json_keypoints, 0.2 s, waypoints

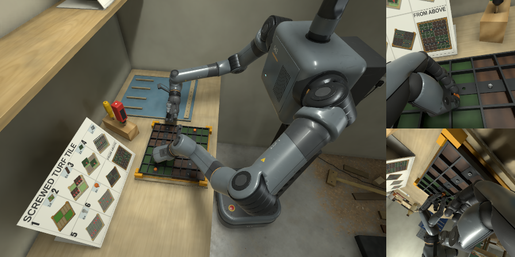R 541 -120 1008, 8 93 37, 5 36 -93, 26, tips 17 26 123, 25 68 124, 6 68 125, -13 40 67. L 569 50 917, -1 -39 -92, -99 -14 7, 0, tips 17 -37 124, 24 -56 125, 6 -44 75, -13 -40 66. Base. Camera 448 561 1726, -3 -63 -77, -100 5 0
{"right": {"points": [531.1, -231.5, 964.0, 540.0, -128.7, 1029.4, 542.4, -112.0, 986.5], "thumb": [16.7, 25.6, 123.3], "index": [25.5, 68.1, 124.3], "middle": [5.6, 68.1, 124.8], "ring": [-13.1, 40.0, 66.8]}, "left": {"points": [569.8, 96.6, 1026.9, 559.0, 48.1, 917.2, 578.7, 51.0, 915.8], "thumb": [17.1, -37.2, 123.5], "index": [24.3, -56.1, 125.2], "middle": [5.6, -43.8, 75.0], "ring": [-13.1, -40.3, 66.4]}, "base": [0.0, 0.0, 0.000]}

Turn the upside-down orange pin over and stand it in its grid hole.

{"right": {"points": [531.7, -231.8, 963.5, 540.6, -129.2, 1029.4, 543.0, -112.1, 985.6], "thumb": [16.6, 25.3, 123.4], "index": [25.7, 68.4, 124.4], "middle": [5.6, 68.5, 124.1], "ring": [-13.3, 40.3, 66.5]}, "left": {"points": [570.0, 95.0, 1027.9, 557.7, 49.1, 917.2, 577.4, 52.0, 915.6], "thumb": [17.5, -44.6, 121.3], "index": [23.1, -47.4, 122.1], "middle": [5.6, -43.8, 72.0], "ring": [-13.1, -40.3, 63.4]}}
